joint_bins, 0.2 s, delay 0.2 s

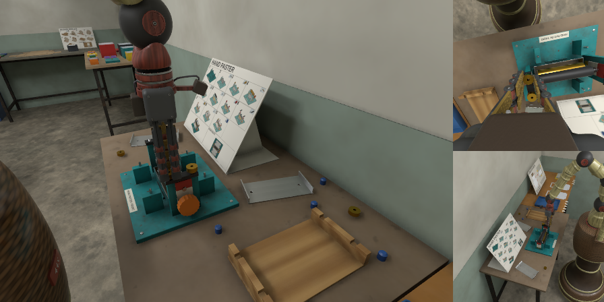R joints -12 2 42 110 1 25 -166, 430 91 141, -1 1 -100, 5 100 1, 23. Torso joints 272. Base. Camera 388 -384 433, 30 82 -49, 93 -36 -3

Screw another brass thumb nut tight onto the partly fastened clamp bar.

127 128 127 128 124 128 173 25 128 128 128 128
